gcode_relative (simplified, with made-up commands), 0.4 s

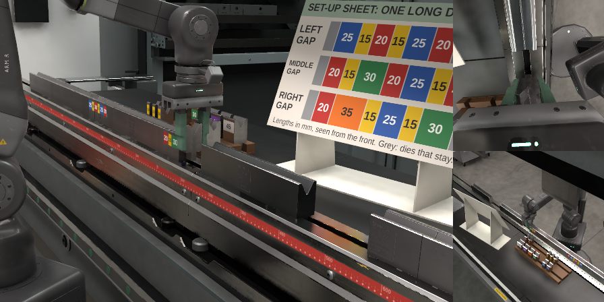R 325 -266 66, 0 0 -100, -90 44 0, 36. Base. Camera -598 -863 339, 84 47 -25, 50 -87 3

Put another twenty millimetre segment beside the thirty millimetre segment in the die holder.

G91 G1 X1.3 Y1.3 Z-4.3 A0.0 B0.0 C0.0 S25.8
